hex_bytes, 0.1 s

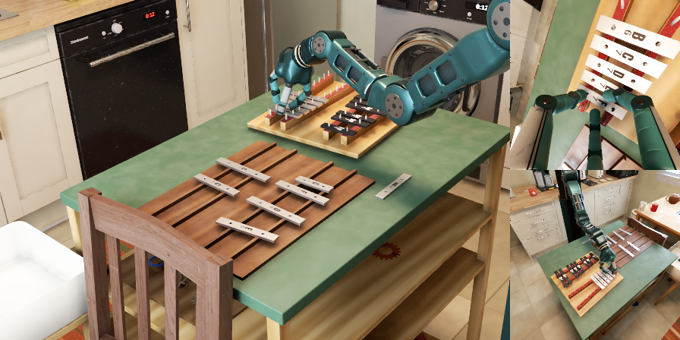R 38 734 1666, -26 93 27, 67 37 -64, 30, tips 0 -24 153, 20 11 152, -20 12 153. Base. Camera 802, -2 48 87, 100 5 0

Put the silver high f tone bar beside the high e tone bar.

8027CE778800800800CAC8008008007F07F9806800800800800800800
